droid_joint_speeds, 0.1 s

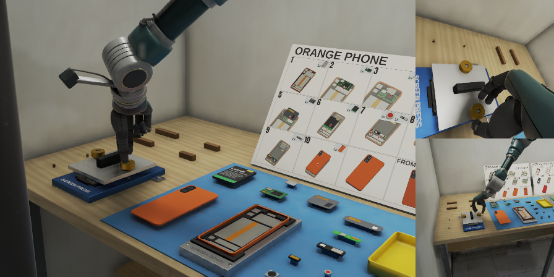R joints 28 78 -82 112 1 -50 110, 368 -375 76, 0 0 -100, 88 -47 0, 34, tips 15 23 124, 24 71 125, 7 72 125, -10 40 66, -21 39 60. Torso joints 893. Base. Camera -471 23 409, 77 -55 -31, -58 -81 1

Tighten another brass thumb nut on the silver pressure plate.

[-0.04, -0.07, 0.00, -0.12, -0.05, 0.04, 0.03, 0.65, 0.000, 0.000, 0.000, 0.000, 0.000, 0.000, 0.000, 0.000, 0.000, 0.000, 0.000, 0.000, 0.000, 0.000, 0.000, 0.000, 0.000, 0.000, 0.00]
